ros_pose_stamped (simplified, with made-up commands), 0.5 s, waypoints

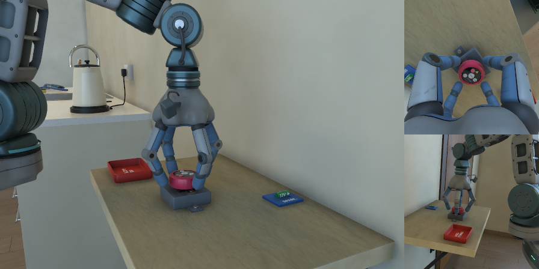R 466 -166 53, 0 0 -100, 7 100 0, 70, tips 0 -45 157, 44 0 157, 0 44 157, -44 0 157. Base. Camera 127 -651 250, 60 77 -21, 79 -62 0
pose: {position: {x: 0.4658, y: -0.1663, z: 0.0526}, orientation: {x: 0.036, y: 0.999, z: 0.001, w: 0.001}}
gripper: {position: 0.0699}
thumb: {thumb_x: 0.0000, thumb_y: -0.0445, thumb_z: 0.1574}
index: {index_x: 0.0442, index_y: 0.0000, index_z: 0.1574}
middle: {middle_x: 0.0000, middle_y: 0.0444, middle_z: 0.1574}
ring: {ring_x: -0.0440, ring_y: 0.0000, ring_z: 0.1573}
base: {forward: 0.0000, left: 0.0000, turn_left: 0.000}

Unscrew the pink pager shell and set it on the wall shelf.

pose: {position: {x: 0.4657, y: -0.1661, z: 0.0528}, orientation: {x: 0.518, y: 0.856, z: 0.000, w: 0.002}}
gripper: {position: 0.0703}
thumb: {thumb_x: 0.0000, thumb_y: -0.0449, thumb_z: 0.1575}
index: {index_x: 0.0443, index_y: 0.0000, index_z: 0.1574}
middle: {middle_x: 0.0000, middle_y: 0.0451, middle_z: 0.1574}
ring: {ring_x: -0.0443, ring_y: 0.0000, ring_z: 0.1573}
